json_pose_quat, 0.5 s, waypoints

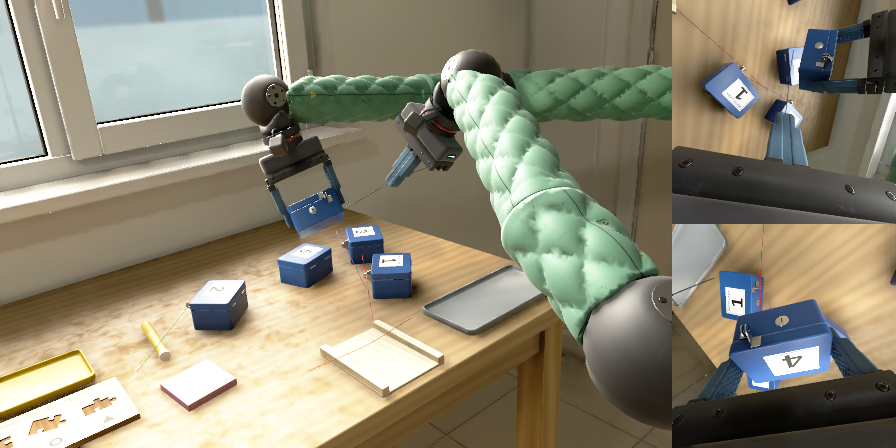R 916 149 148, -32 1 -95, 83 48 -28, 90. L 766 147 202, 62 -17 -76, 59 -54 60, 0. Camera 590 1049 448, 29 -90 -33, -96 -27 -9
{"right": {"position": [0.916, 0.149, 0.148], "rotation": [0.145, -0.503, -0.849, 0.077], "gripper": 0.090}, "left": {"position": [0.766, 0.147, 0.202], "rotation": [0.230, 0.839, 0.421, 0.256], "gripper": 0.000}}

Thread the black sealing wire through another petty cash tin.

{"right": {"position": [0.916, 0.149, 0.149], "gripper": 0.080}, "left": {"position": [0.793, 0.121, 0.216], "rotation": [0.303, 0.823, 0.408, 0.255]}}
